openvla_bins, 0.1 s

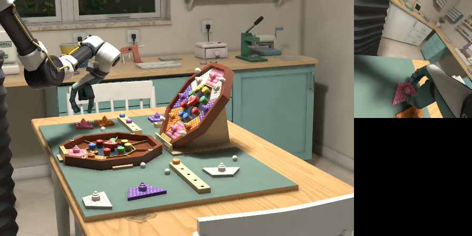R -341 -32 2143, 1 97 23, -93 -7 36, 34, tips 15 23 125, 24 71 126, 7 71 125, -10 40 66, -22 39 60. Base. Camera 1331, -2 -97 -24

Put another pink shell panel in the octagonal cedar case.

127 132 131 129 129 128 90 128 128 128 128 128 128 128 128 128 128 128 128 128 128 128 128 128 128
